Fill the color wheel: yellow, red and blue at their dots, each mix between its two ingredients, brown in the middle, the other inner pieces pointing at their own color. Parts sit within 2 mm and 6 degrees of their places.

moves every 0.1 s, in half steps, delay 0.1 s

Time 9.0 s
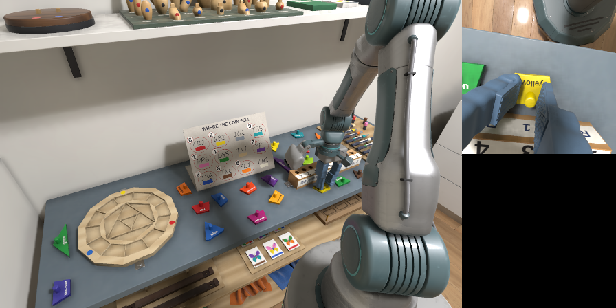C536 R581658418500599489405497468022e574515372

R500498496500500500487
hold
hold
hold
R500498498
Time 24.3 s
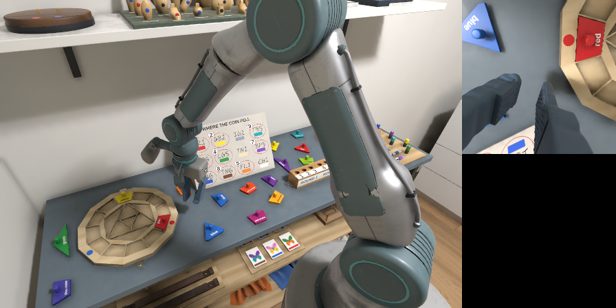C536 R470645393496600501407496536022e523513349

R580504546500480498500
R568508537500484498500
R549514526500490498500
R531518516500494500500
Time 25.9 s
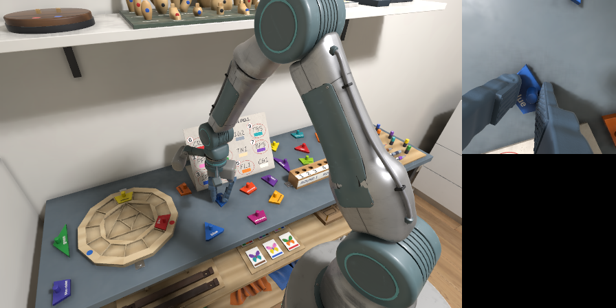C536 R489658404496600500402496521022e527517361

hold
R500498498500498500487
hold
hold
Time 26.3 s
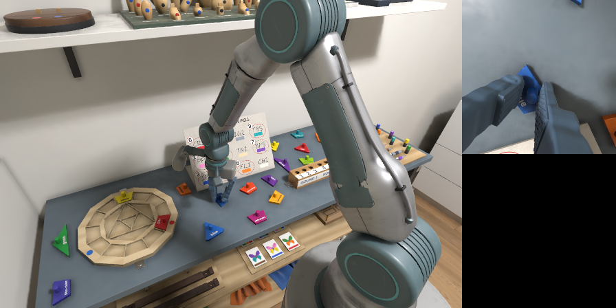C536 R488658404496600500402496520012e527517361

hold
R500494498
R500474498500500500497
R498452496
R479440485502498500500
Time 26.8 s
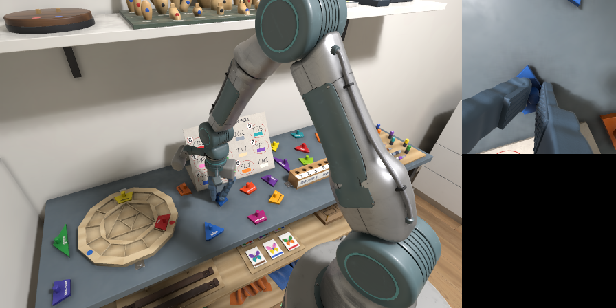C536 R488656404497600500402497520011e528516360

R453444472500494500500
R426462458500492498500
R412482452500490500500
R405494445500490500500
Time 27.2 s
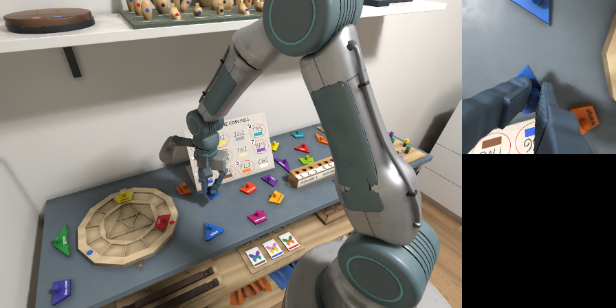C536 R479646399497600501401497517011e528512352

R405496445500488500500
R407498445498488502500
R407498445498486502500
R407498445500486502500
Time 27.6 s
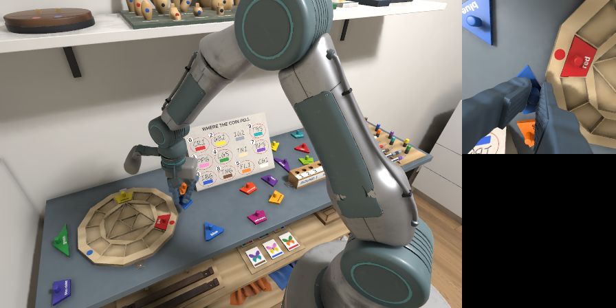C536 R459645388497600501400497508011e518516348

R404498447500486502500
R406498447500488502500
R406498447498488502500
R407498445498488502500
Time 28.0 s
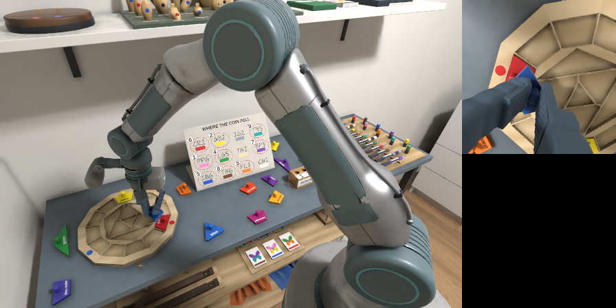C536 R439645376498600500400498498011e507521343

R406498447500488502500
R406502447500488502500
R410504450500490502500
R428516458500492502500
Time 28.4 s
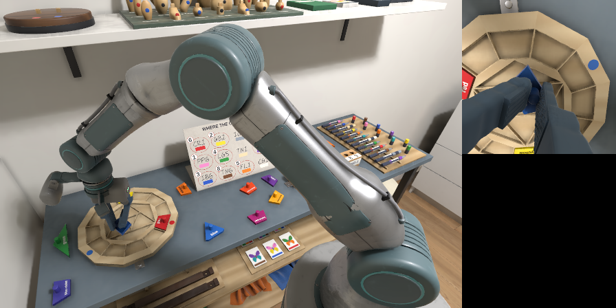C536 R418645364498600500401498489011e496530338

R447526469500494502500
R473530485
R492526496
R502514500
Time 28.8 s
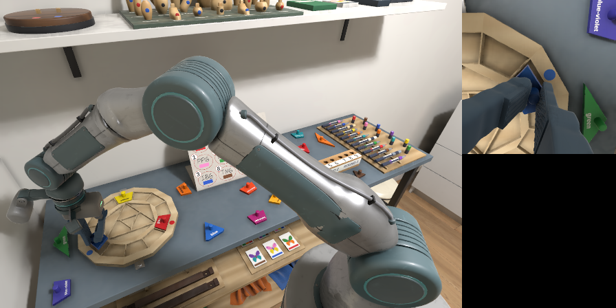C536 R406651358498600500401498485011e487539335

R504504500
R504498500500500502500
hold
hold
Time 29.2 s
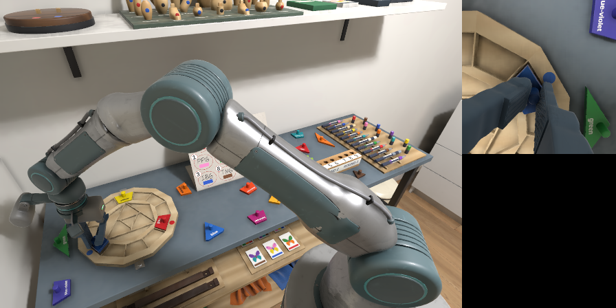C536 R406653357497600500401497485011e487539336

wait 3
R504496502
hold
R504496500
hold
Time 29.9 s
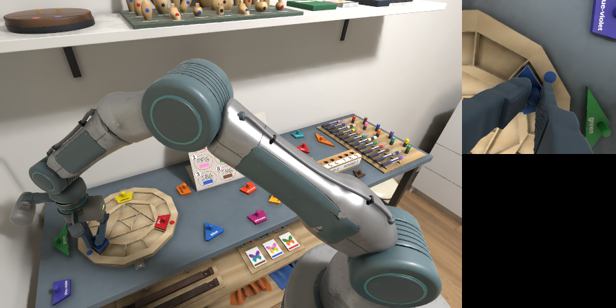C536 R406653358497600500401497485011e487539336

hold
R502502500498498502500
R500506498498496504500
R502510498
R502510498
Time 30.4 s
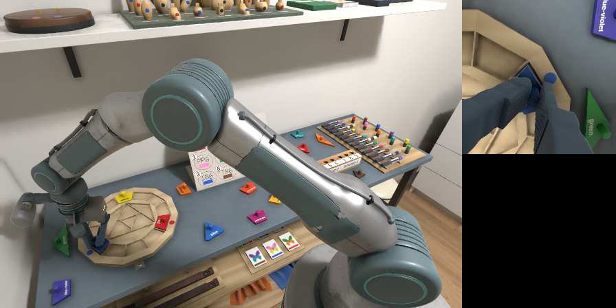C536 R406654358496600499401496484011e487539336

R502510500
R502508500
hold
hold
